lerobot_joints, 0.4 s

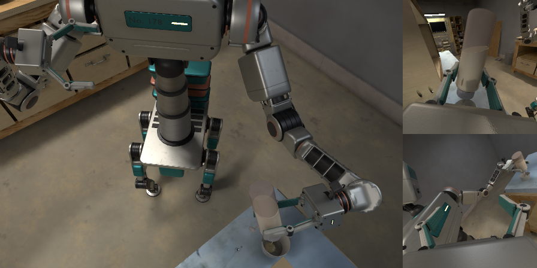R joints 48 31 -7 123 -87 96 -24, 368 -108 358, -20 97 -14, 90 12 -41, 144. L joints 45 23 21 63 -132 124 48, 676 360 151, 36 -93 -5, -89 -32 -33, 57. Torso joints 341. Camera 952 225 885, -58 -6 -81, -11 99 1
{"right_j1.pos": 47.6, "right_j2.pos": 30.6, "right_j3.pos": -6.6, "right_j4.pos": 122.6, "right_j5.pos": -86.8, "right_j6.pos": 96.4, "right_j7.pos": -23.9, "right_grip.pos": 100, "left_j1.pos": 44.5, "left_j2.pos": 22.8, "left_j3.pos": 20.9, "left_j4.pos": 62.6, "left_j5.pos": -132.4, "left_j6.pos": 124.3, "left_j7.pos": 48.5, "left_grip.pos": 40, "t1.pos": 340.9}

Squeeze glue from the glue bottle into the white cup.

{"right_j1.pos": 47.6, "right_j2.pos": 30.6, "right_j3.pos": -6.5, "right_j4.pos": 122.6, "right_j5.pos": -86.8, "right_j6.pos": 96.4, "right_j7.pos": -23.9, "right_grip.pos": 100, "left_j1.pos": 44.5, "left_j2.pos": 22.8, "left_j3.pos": 20.9, "left_j4.pos": 62.7, "left_j5.pos": -132.4, "left_j6.pos": 124.3, "left_j7.pos": 48.6, "left_grip.pos": 33, "t1.pos": 341.0}
